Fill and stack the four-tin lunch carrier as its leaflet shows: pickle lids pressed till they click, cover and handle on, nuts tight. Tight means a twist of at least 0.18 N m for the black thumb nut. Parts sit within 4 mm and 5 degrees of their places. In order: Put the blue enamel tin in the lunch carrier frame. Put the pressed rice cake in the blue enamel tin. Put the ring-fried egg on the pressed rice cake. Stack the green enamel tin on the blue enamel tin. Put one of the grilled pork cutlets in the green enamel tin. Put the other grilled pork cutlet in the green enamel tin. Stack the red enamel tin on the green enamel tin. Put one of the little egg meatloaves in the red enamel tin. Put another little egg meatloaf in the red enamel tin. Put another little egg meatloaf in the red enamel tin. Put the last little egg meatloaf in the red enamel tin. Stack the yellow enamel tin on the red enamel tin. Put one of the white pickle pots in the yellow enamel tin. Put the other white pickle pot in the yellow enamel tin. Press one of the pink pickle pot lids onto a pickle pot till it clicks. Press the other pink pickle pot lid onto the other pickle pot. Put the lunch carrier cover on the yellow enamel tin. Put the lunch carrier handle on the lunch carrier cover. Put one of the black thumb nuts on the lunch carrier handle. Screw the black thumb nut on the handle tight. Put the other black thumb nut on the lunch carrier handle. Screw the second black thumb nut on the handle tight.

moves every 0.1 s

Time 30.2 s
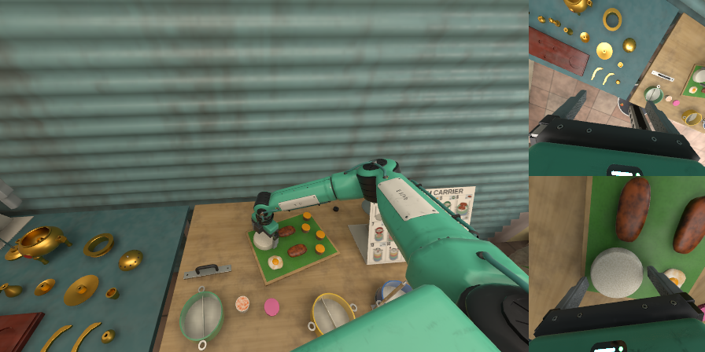C540 R500691369500600500569500427110e578588346 L363576310500600499594500533110e358503218 E480540

R501504499
R501503499
R501501499
hold
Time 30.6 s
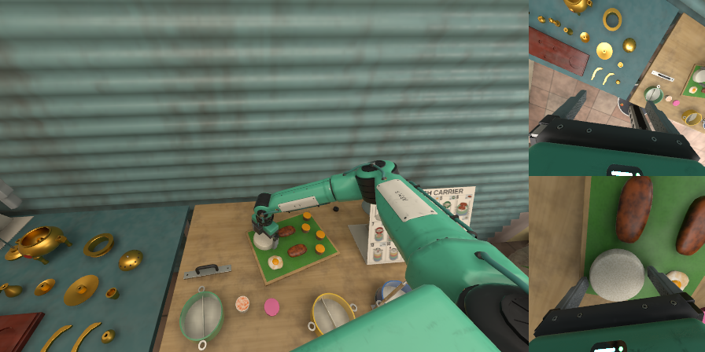C540 R500693369500600500569500427110e577589345 L363576310500600499594500533110e358503218 E480540

hold
R501499499500500500475
hold
hold
hold
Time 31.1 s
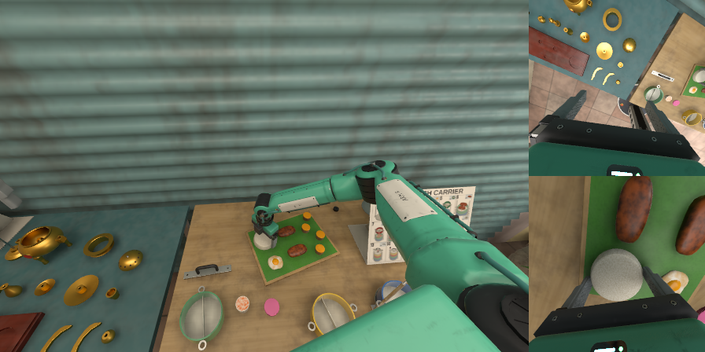C540 R500693369500600500569500427093e578589345 L363576310500600499594500533110e358503218 E480540

hold
R501494499
R501486499
R505475497
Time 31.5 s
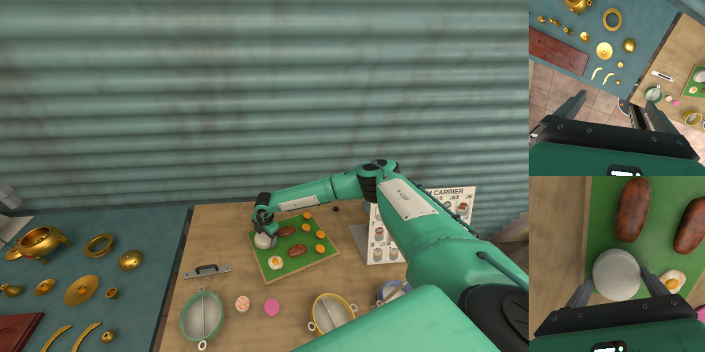C541 R500690368500600500569500427087e578588345 L363576310500600499594500533110e358503218 E480540

R511466493
R523463487
R536465480e541476492
R544469475e546476487
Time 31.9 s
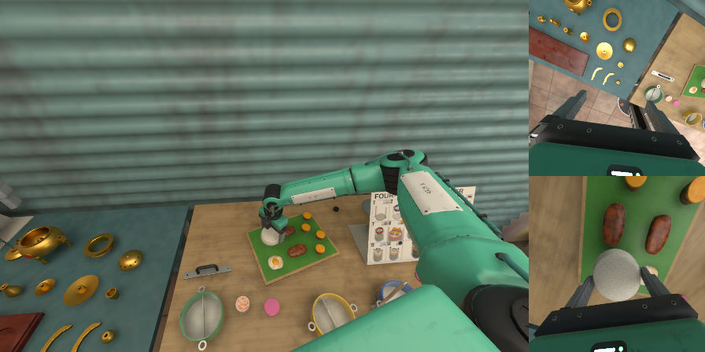C540 R510675363500600501569501427086e592578343 L363576310500600499594500533110e358503218 E480540

R546471474
R546472473
R547472473
R547472473
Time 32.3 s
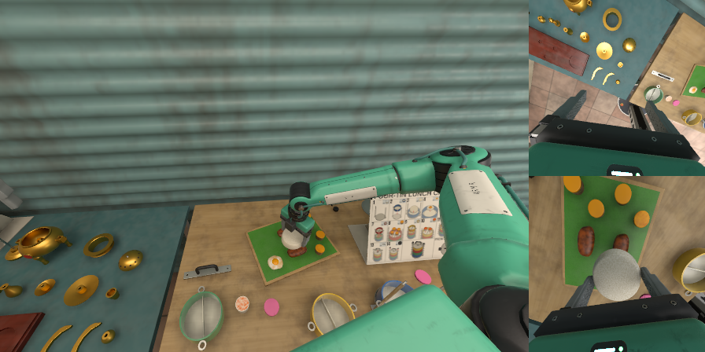C540 R530663352500600501569501427086e614570333 L363576310500600499594500533110e358503218 E480540

R547472473500499500500
R547472473
R547472473
R546472473
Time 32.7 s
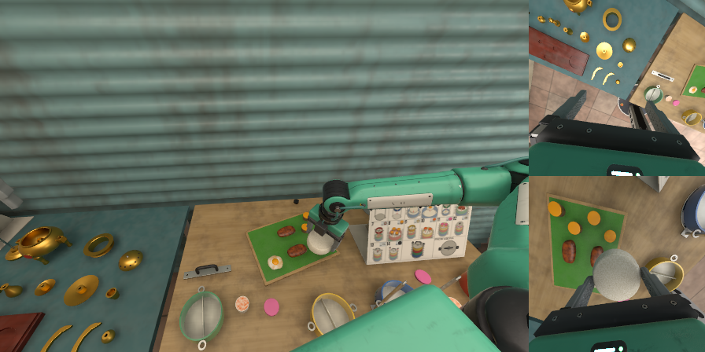C540 R550651340499600501569501428086e635565313 L363576310500600499594500533110e357503218 E480540

R546472473
R546473473
R546473473
R547472473e525501426
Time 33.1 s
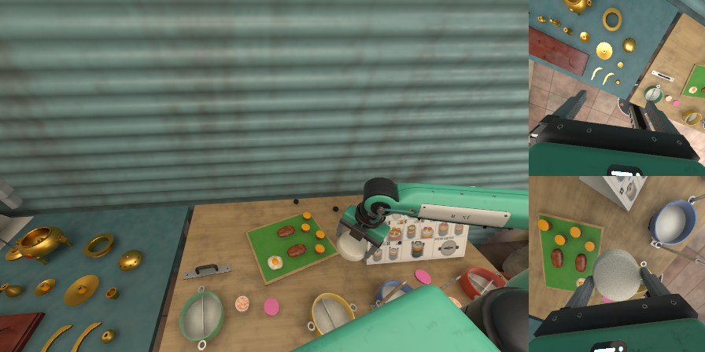C540 R570639329499600501569501428086e651562285 L363576311500600499594500533110e357503219 E480540

R547472473e518505425
R546473474e512506425
R546473474e505508426
R545482474499499500500
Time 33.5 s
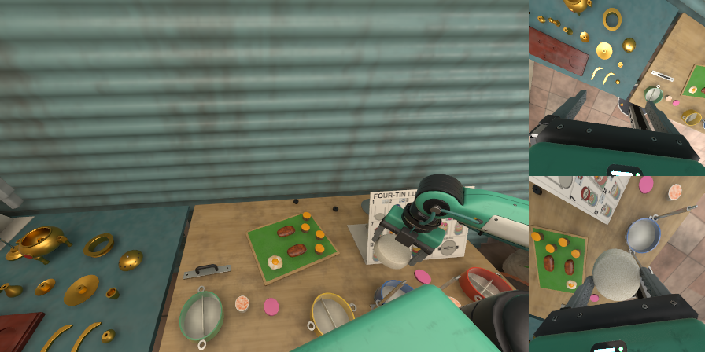C540 R591627317499600501569501428086e656565250 L363576311500600499594500533110e357503219 E480540

R544494475
R539513478e492498450
R532533482e493498463
R523547487e496498481
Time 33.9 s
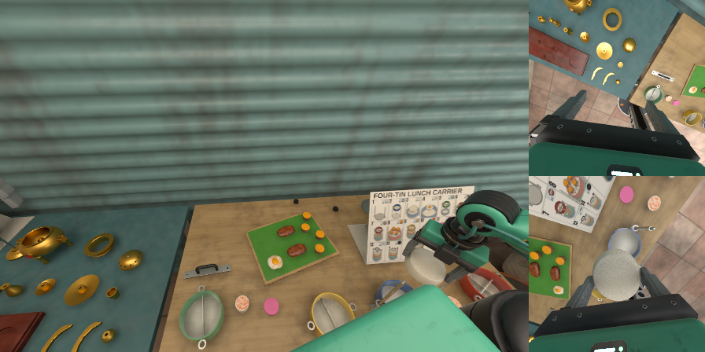C540 R607633308499600500570501429086e653565227 L363576311500600499594500533110e357503220 E480540

R516553491e499501496
R510555494e502503508
R506556495e503507516
R504553496e504507521
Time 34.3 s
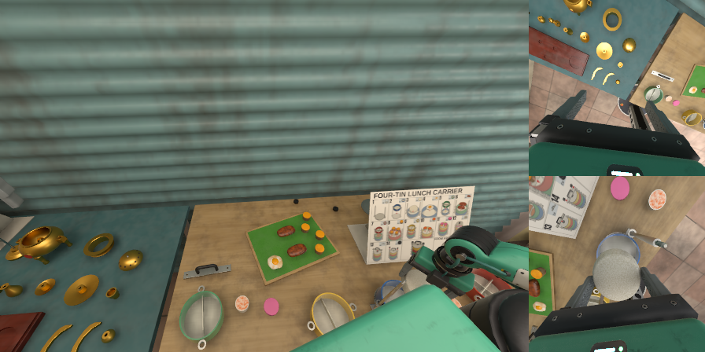C540 R613658305499600500570500429086e653567229 L363576311500600499594500533110e357503220 E480540

R502547498e505503527
R501534498e505494530
R500521499e504490528
R499509499e502493517
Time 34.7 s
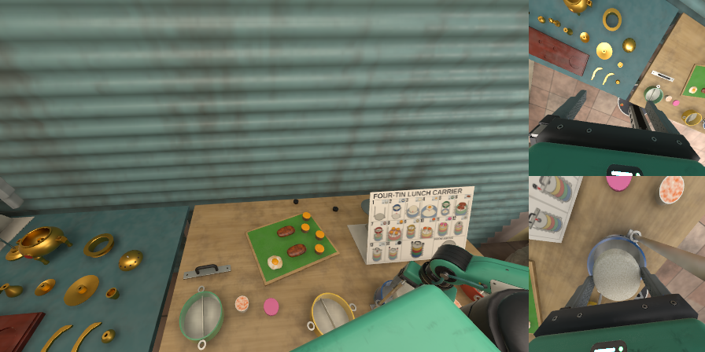C540 R613675305499600500570500429086e655565242 L363576311500600499594500533110e357503219 E480540

Re501496506
R500498498
hold
hold
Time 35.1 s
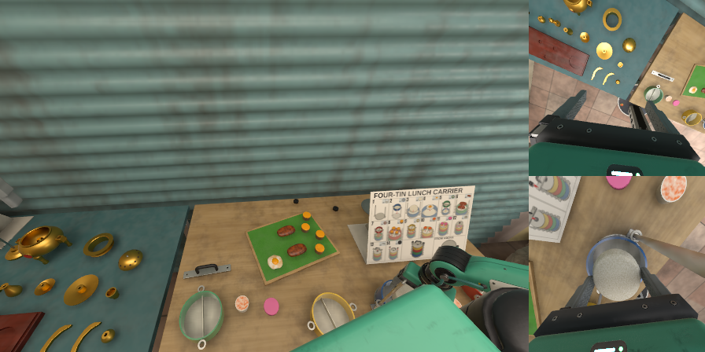C540 R613675305499600500570500429086e656564243 L363575311500600499594500533110e357503219 E480540

R500499500
hold
hold
hold
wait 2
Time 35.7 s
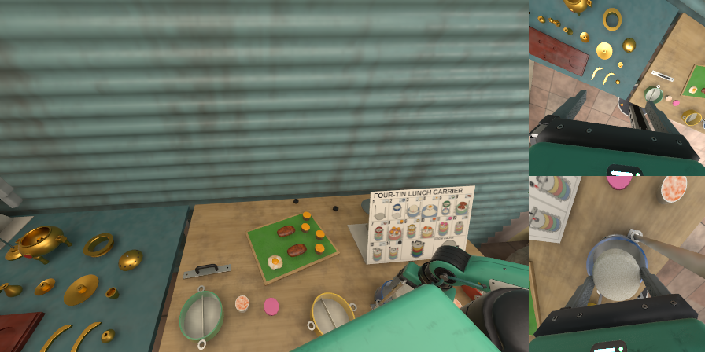C540 R613675305499600500570500429086e656564243 L363575311500600499594500533110e357503219 E480540

hold
R499499499
hold
hold
R499504499501500499500
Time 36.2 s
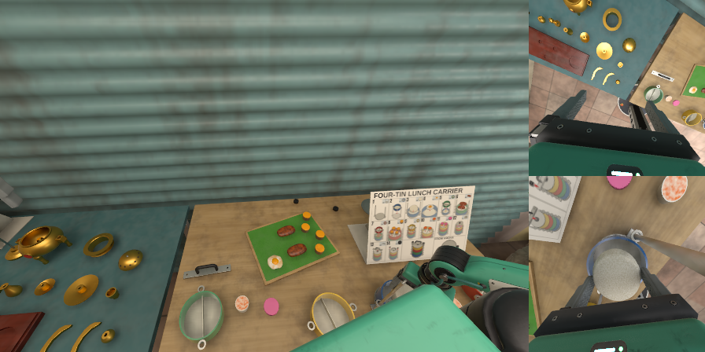C540 R613675305500600500570500429086e656564243 L363575311500600499594500533110e357503219 E480540

R499510499e500499517
R500516499e501494526
R500519499e500493534
R500519499e499495533
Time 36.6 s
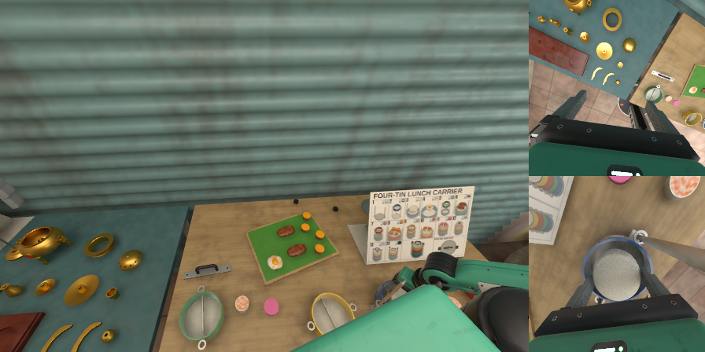C540 R613684305500600501570500429086e656562254 L363576311500600499594500533110e357503219 E480540

R500518499e498497532
R501513498e498498526
R500507498e498499517
R500503499e498500509
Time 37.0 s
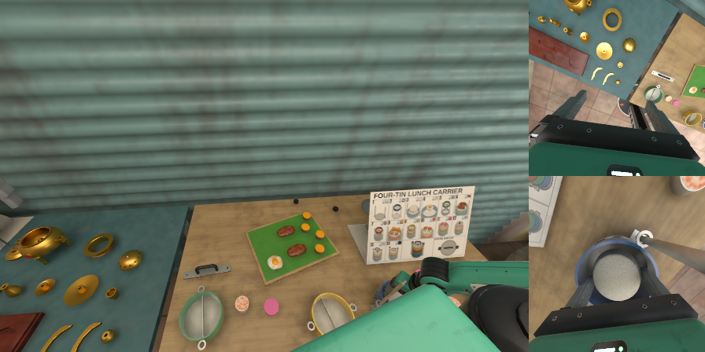C540 R613689305500600501570500429086e655561264 L363576311500600499594500533110e357503219 E480540

R499500499500500500511e499501504
Re500501501
R500499499
hold
hold
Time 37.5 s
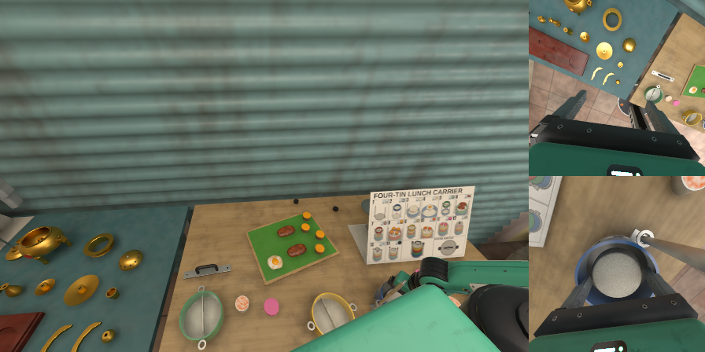C540 R613689305500600501570500429097e655561265 L363576311500600499594500533110e357503219 E480540

hold
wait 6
R500492499
R500485499e501491493 Le500500502
R500477498e500484492
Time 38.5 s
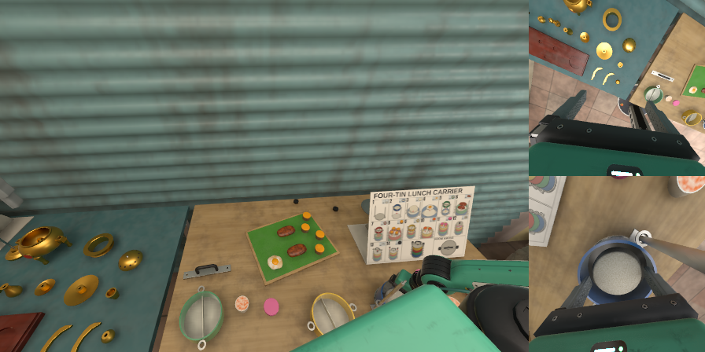C540 R613686305500600501570500429097e656559263 L363576311500600499594500533110e357503219 E480540

R499471499e501485483
R498462501e501485473
R496454502e500485468
R490449506e500487471
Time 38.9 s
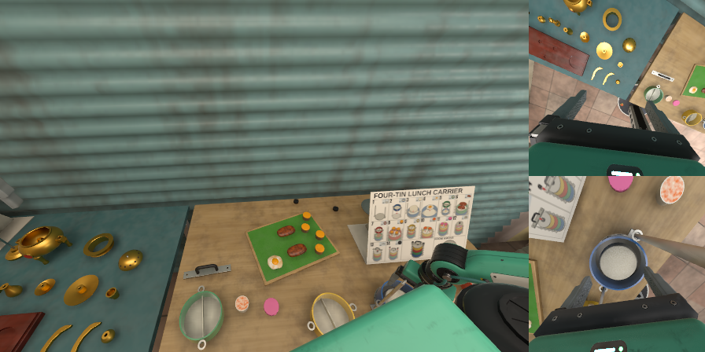C540 R612670305500600501570500429097e656552252 L363576311500600499594500533110e357503219 E480540

R483450512500500500479e499495484
R473462519e500506507
R464476527500499500500
R459493532
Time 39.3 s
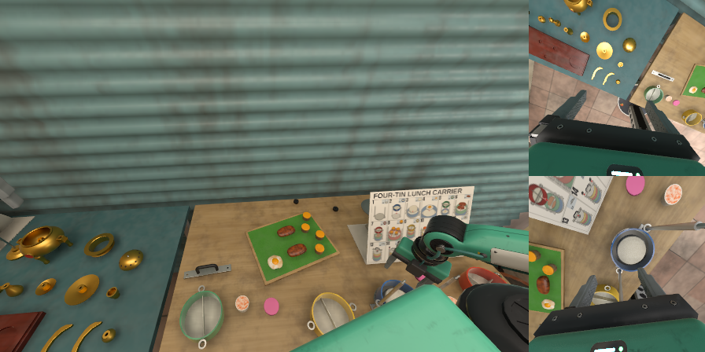C540 R601653314501600501570500429076e656553254 L363576311500600499594500533110e357503220 E480540

R457507533
R455514532500499500500
R454517529
R452518526
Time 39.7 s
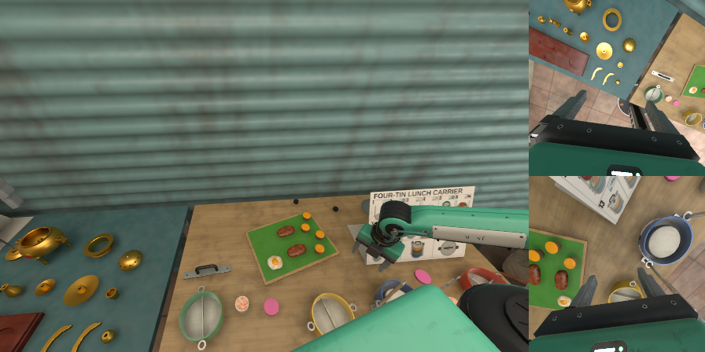C540 R581659328501600500571500430076e651562283 L363576311500600499594500533110e357503219 E480540

R451518523
R450518519500499500500
R448518517e462519557
R447518513e459519552
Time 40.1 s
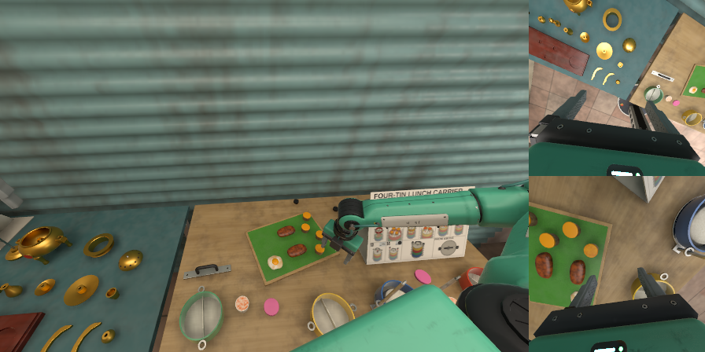C540 R559668338501600500572499430076e637571310 L363576311500600499594500533110e357503219 E480540

R447517510e457519546
R446518505500499501500e454519542
R445518503
R445518502
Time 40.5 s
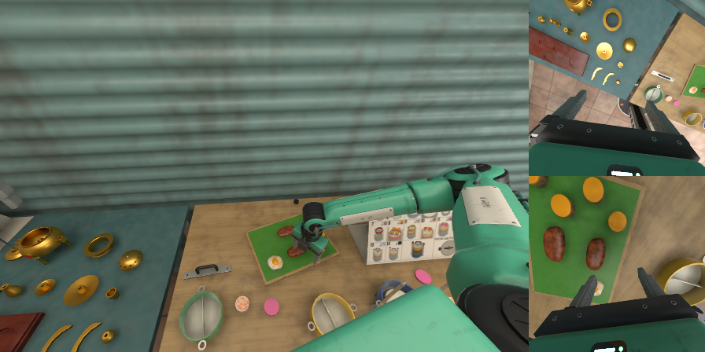C540 R535676341500600500572499431076e617580329 L363576310500600499594500533110e357503218 E480540

R447518501501499500500
R452519501
R460520501e458518516
R475517500
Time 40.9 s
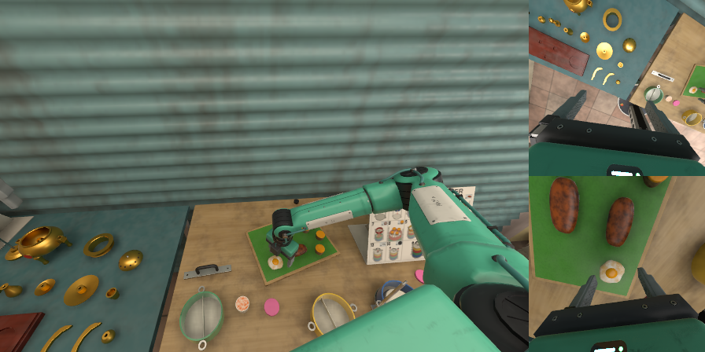C540 R513685342501600500573499431076e597589339 L363576310500600499594500533110e358503218 E480540

R490512499
R498506499
R500501500
hold
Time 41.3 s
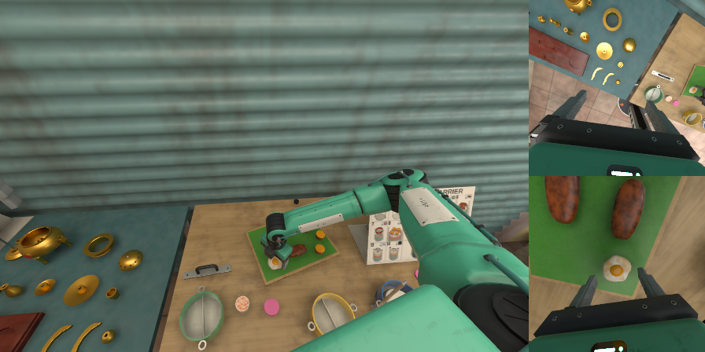C540 R510689342501600500573500431076e594592339 L363576310500600499594500533110e358503218 E480540

hold
hold
hold
hold
R502499499
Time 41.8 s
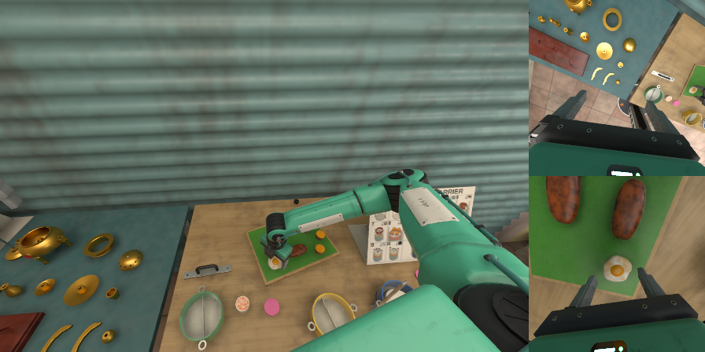C540 R510689342500600500573500431076e594592339 L363576310500600499594500533110e358503218 E480540

hold
hold
hold
R501501500
R502503500
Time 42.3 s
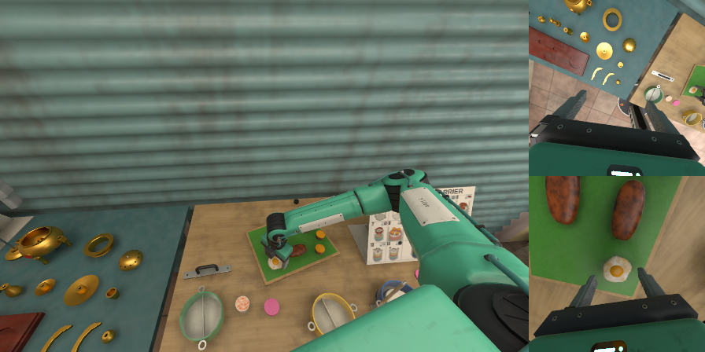C540 R511689343500600500573500431076e594592339 L363576310500600499594500533110e358503218 E480540

R502504501499500501500
R502505501
R502505500
R501505498
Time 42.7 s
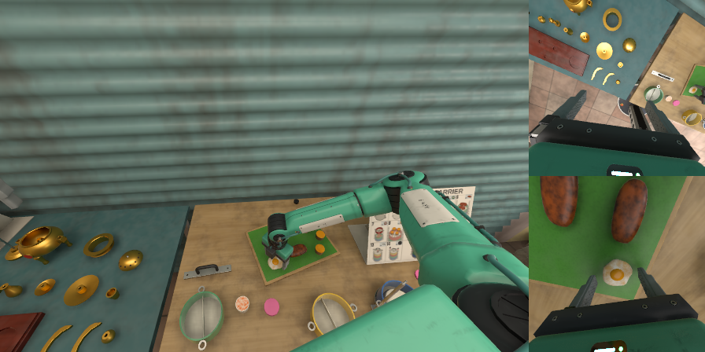C540 R511691343500600499573500431076e594593339 L363576310500600499594500533110e358503218 E480540

R500504499
R500504499
R500505500
R501505500
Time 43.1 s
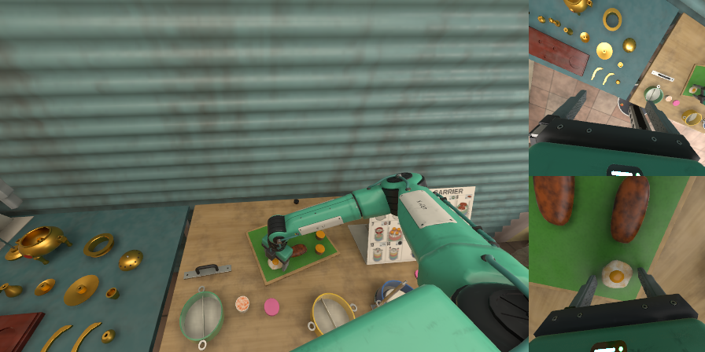C540 R511694343500600499573500431076e594594339 L363576310500600499594500533110e358503218 E480540

R501503499
hold
R501500499
hold
hold
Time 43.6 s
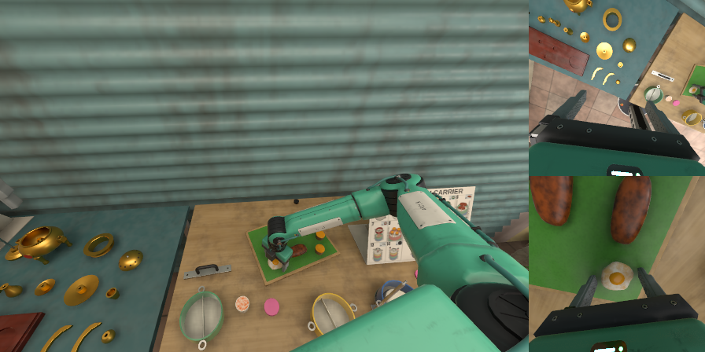C540 R511695343500600499573500431076e593595338 L363576310500600499594500533110e358503218 E480540

R501499499500500500476
hold
hold
hold
hold
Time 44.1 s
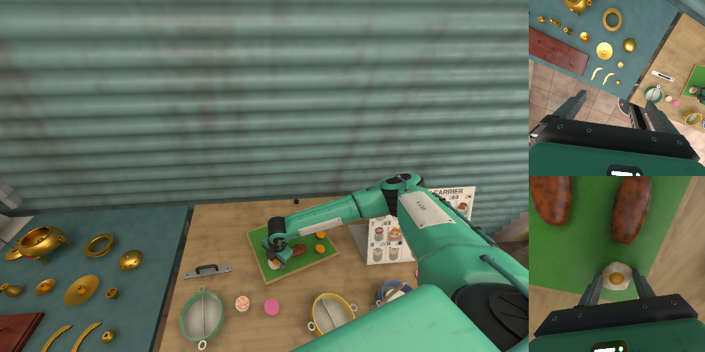C540 R511695343500600499573500431056e593595338 L363576310500600499594500533110e358503218 E480540

R500495499500500500494
R500488499
R504480500
R510473502e512482501
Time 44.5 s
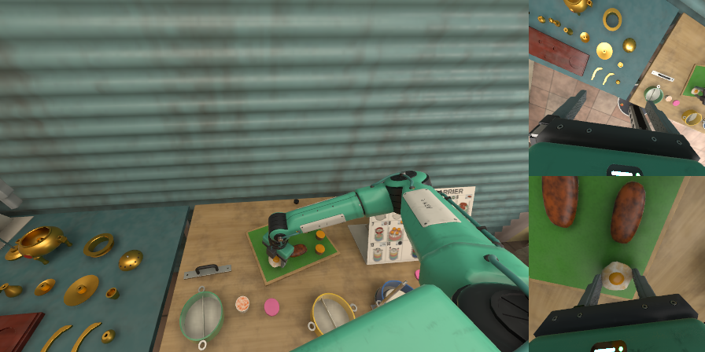C540 R512688343500600500573500431056e595593338 L363576310500600499594500533110e358503218 E480540

R524472504
R541476508
R552481510
R557485510e545480476
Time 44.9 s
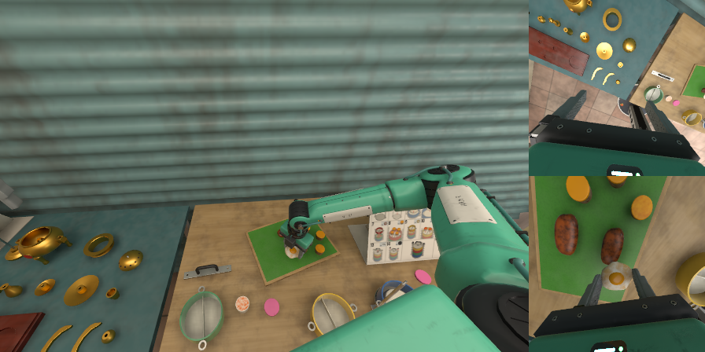C540 R531679347499600499573500431056e611583333 L363576310500600499594500533110e358503218 E480540

R558487508e542479474
R558487505e541480470
R558486501e540480466
R558486497
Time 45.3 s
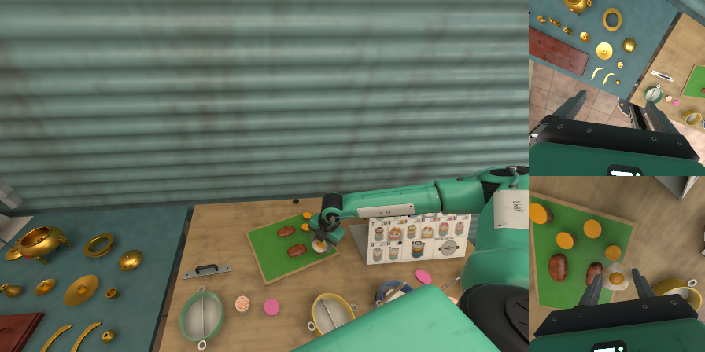C540 R556673349500600499573500432056e630574319 L363576310500600499594500533110e357503218 E480540

R558486492
R557486486500501500500
R554486479
R550486473
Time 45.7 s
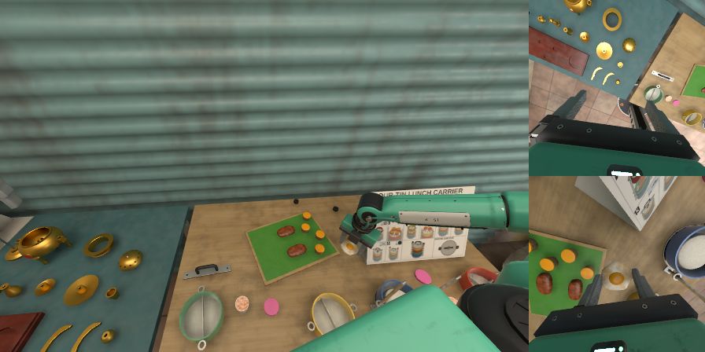C540 R581667342499600500572500431056e645566297 L363576311500600499594500533110e357503219 E480540

R546486466
R541487459
R538489455
R535491453e511481442
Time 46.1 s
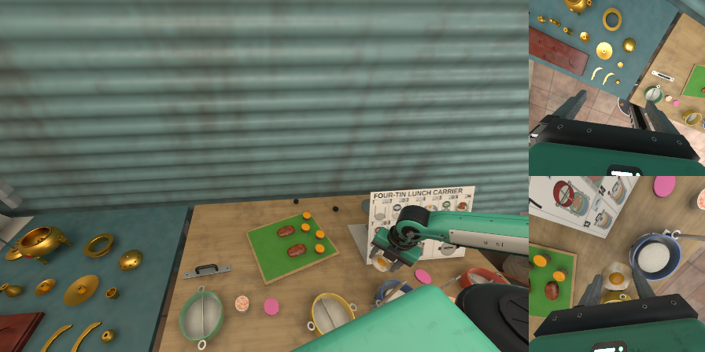C540 R599662324500600500572500431056e654558271 L363576311500600499594500533110e357503219 E480540

R534500454e507484446
R532512457500501500500
R526525466
R517536478
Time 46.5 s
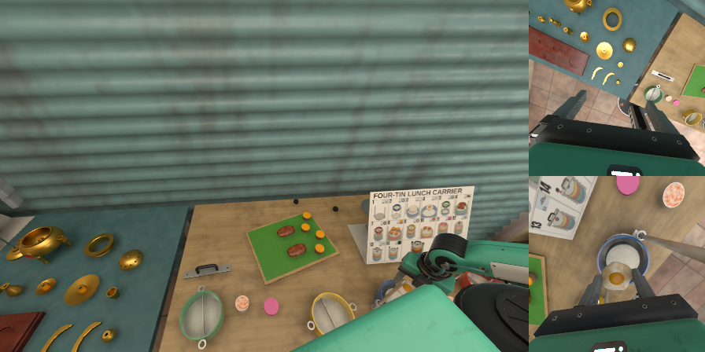C540 R612670307499600500572500430056e656551254 L363576311500600499594500533110e357503220 E480540

R509535488
R504524495
R501512498
hold
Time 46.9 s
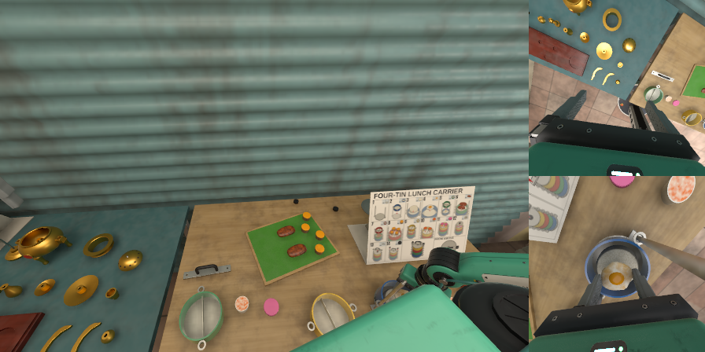C540 R613679305500600499572500430056e655554260 L363576311500600499594500533110e357503219 E480540

hold
hold
hold
hold
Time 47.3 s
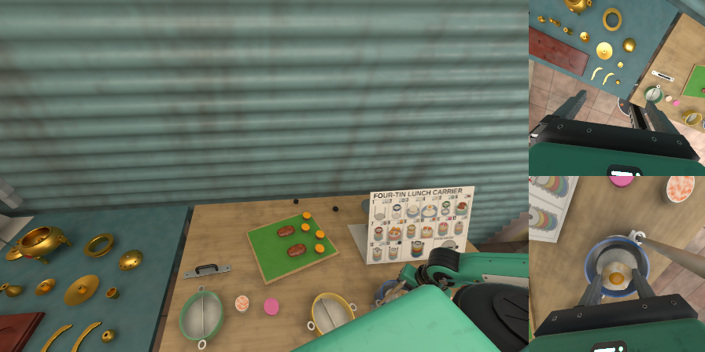C540 R613679305500600499572500430056e656554261 L363576311500600499594500533110e357503219 E480540

hold
hold
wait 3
R499499499
hold
